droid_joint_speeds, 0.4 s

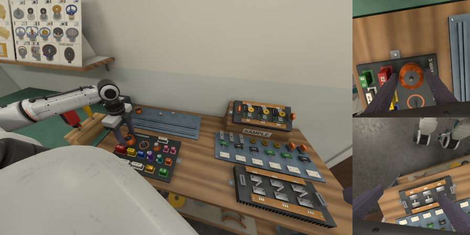R joints 125 47 -100 109 -62 98 -118, 392 -202 235, 0 0 -100, 0 100 0, 128. L joints 112 111 -113 125 82 -92 -48, 261 477 26, 0 0 -100, 90 44 0, 65. Torso joints 352. Base. Head 41 40. Camera 134 56 472, 58 50 -64, 66 -75 0

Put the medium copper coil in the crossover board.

[0.00, 0.00, 0.00, 0.00, 0.00, 0.00, 0.00, 0.00, 0.02, 0.00, 0.12, 0.02, 0.08, -0.12, 0.01, 0.49, 0.000, 0.000, 0.000, 0.000, 0.00, 0.00]
